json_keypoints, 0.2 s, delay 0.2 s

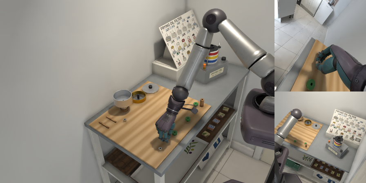R 461 118 905, 2 6 -100, 31 95 6, 7, tips 15 33 124, 24 55 126, 6 55 125, -9 40 59, -21 41 53. Base. Camera 198 854 1769, 39 -71 -59, -90 -42 -8
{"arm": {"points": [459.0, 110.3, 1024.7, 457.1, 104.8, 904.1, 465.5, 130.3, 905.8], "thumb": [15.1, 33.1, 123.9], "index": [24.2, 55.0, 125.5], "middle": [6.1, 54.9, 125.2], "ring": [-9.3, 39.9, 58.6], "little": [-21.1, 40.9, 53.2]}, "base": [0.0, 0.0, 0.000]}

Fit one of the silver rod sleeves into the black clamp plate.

{"arm": {"points": [458.8, 111.3, 1034.3, 457.8, 109.0, 913.9, 464.0, 128.0, 915.2], "thumb": [17.2, 43.5, 121.0], "index": [22.1, 49.0, 123.5], "middle": [5.6, 50.2, 122.8], "ring": [-10.0, 42.1, 56.1], "little": [-21.2, 41.8, 50.9]}, "base": [0.0, 0.1, 0.000]}
